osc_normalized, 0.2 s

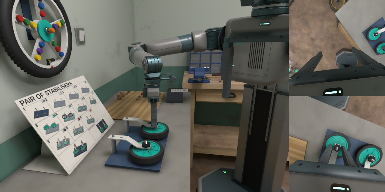R 548 -142 74, -1 0 -100, 55 84 0, 42. L 563 301 304, 0 0 -100, 26 -97 0, 128. Base. Camera 978 519 442, -48 -83 -29, -86 51 -4

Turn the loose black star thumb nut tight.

[-0.001, 0.000, 0.000, 0.000, -0.011, 0.083, 0.34, 0.000, 0.000, 0.000, 0.000, 0.000, 0.000, -1.00, 0.000, 0.000, 0.000]
